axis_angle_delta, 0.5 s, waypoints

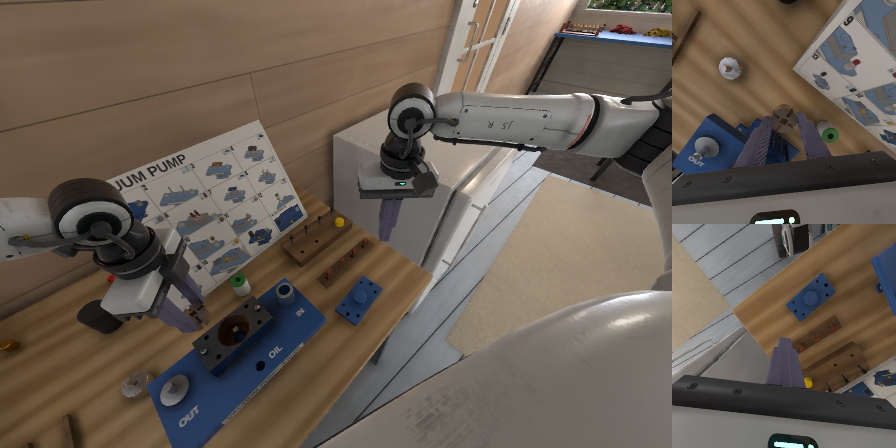R 418 -278 918, 0 0 -100, 38 92 0, 0. L 438 127 868, 0 0 -100, 95 -33 0, 43. Base. Camera 143 -34 1312, 63 -29 -72, -42 -91 0

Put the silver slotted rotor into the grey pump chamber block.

right position: 0.0 0.0 0.0; gripper: 0.0
left position: -4.4 -3.9 9.1; rotation: 0.00 -0.07 -1.00 2.7; gripper: 3.3
base: 0.0 0.0 0.0
